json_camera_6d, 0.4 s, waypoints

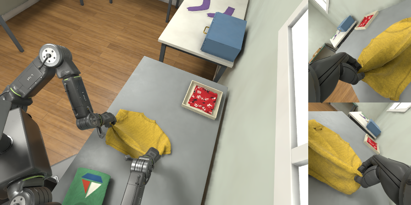R -23 273 872, -10 53 84, 56 -67 48, 0, tips 13 34 103, 17 47 105, 4 46 104, -11 42 103, -23 44 92. L -232 123 943, -10 53 84, -65 61 -46, 1, tips 14 -36 102, 17 -51 105, 4 -50 105, -11 -47 102, -23 -47 91. Base. Camera 1797, 10 -53 -84
{"right": {"position": [-0.023, 0.273, 0.872], "rotation": [-0.823, -0.519, 0.230, 0.560, -0.673, 0.483], "gripper": 0.000, "thumb": [0.013, 0.034, 0.103], "index": [0.017, 0.047, 0.105], "middle": [0.004, 0.046, 0.104], "ring": [-0.011, 0.042, 0.103], "little": [-0.023, 0.044, 0.092]}, "left": {"position": [-0.232, 0.123, 0.943], "rotation": [0.757, 0.590, -0.282, -0.646, 0.609, -0.461], "gripper": 0.001, "thumb": [0.014, -0.036, 0.102], "index": [0.017, -0.051, 0.105], "middle": [0.004, -0.050, 0.105], "ring": [-0.011, -0.047, 0.102], "little": [-0.023, -0.047, 0.091]}, "base": [0.000, 0.000, 0.000]}

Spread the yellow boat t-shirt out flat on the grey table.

{"right": {"position": [-0.011, 0.245, 0.851], "rotation": [-0.823, -0.518, 0.232, 0.567, -0.732, 0.377], "gripper": 0.000, "thumb": [0.014, 0.044, 0.099], "index": [0.017, 0.040, 0.103], "middle": [0.004, 0.045, 0.103], "ring": [-0.011, 0.042, 0.103], "little": [-0.023, 0.045, 0.092]}, "left": {"position": [-0.224, 0.100, 0.919], "rotation": [0.731, 0.613, -0.300, -0.682, 0.646, -0.343], "gripper": 0.000, "thumb": [0.014, -0.043, 0.099], "index": [0.017, -0.044, 0.103], "middle": [0.004, -0.047, 0.104], "ring": [-0.011, -0.046, 0.102], "little": [-0.023, -0.047, 0.092]}, "base": [0.000, 0.000, 0.000]}
